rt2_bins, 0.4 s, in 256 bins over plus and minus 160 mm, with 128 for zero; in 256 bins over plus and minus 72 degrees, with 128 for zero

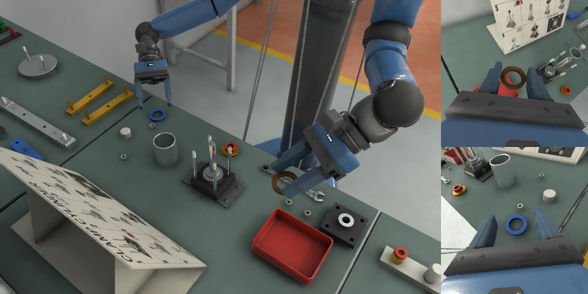R 438 -253 894, 62 63 -46, 71 -70 0, 70. L 581 235 1063, 59 -50 -63, -64 -77 0, 48. Base. Camera 977 389 1599, -54 -41 -74, -59 80 -1

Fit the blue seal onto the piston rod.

0 128 128 128 128 128 128 64 132 152 49 134 135 133 152 128 128 128
